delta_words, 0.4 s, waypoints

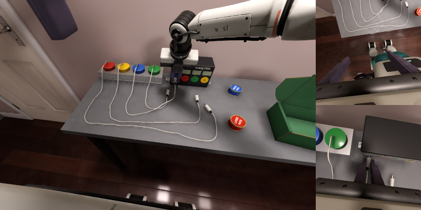R 82 361 461, 5 94 34, 99 0 -13, 14. L -149 30 125, 0 100 0, 99 0 -13, 128. Camera 417, 0 76 64, 100 0 0

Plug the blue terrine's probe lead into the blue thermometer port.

R right 1 away 13 tipaway 1 close 14 L right 0
